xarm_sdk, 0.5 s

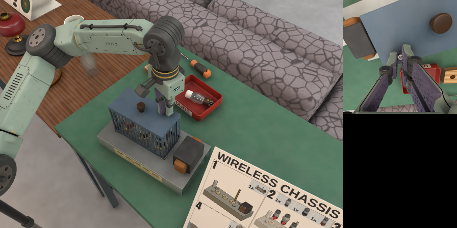R 705 -102 198, 0 0 -100, -6 100 0, 6. Base. Camera 452 -512 833, 32 49 -81, 83 -56 -2
arm.set_servo_cartesian([704.5, -101.7, 197.8, -180.0, 0.0, -176.3])
arm.set_gripper_position(42)
base.move(0.0, 0.0, 0.0)

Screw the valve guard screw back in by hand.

arm.set_servo_cartesian([702.9, -100.4, 196.7, -179.9, 0.1, -247.1])
arm.set_gripper_position(0)
base.move(0.1, 0.0, 0.0)
